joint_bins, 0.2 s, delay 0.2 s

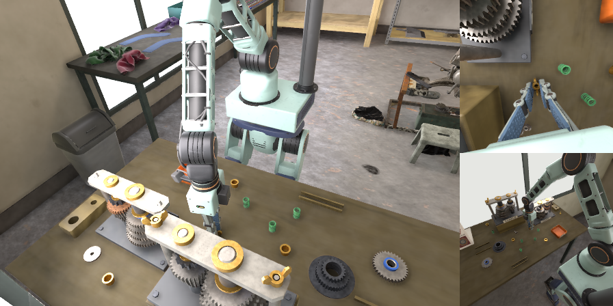R joints 1 41 16 102 -17 40 -81, 521 100 24, 0 0 -100, -96 -27 0, 17. Torso joints 405. Base. Camera 855 392 649, -64 -42 -64, -50 87 -7

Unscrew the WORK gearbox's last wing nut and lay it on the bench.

128 128 128 128 128 128 128 52 128 128 128 128
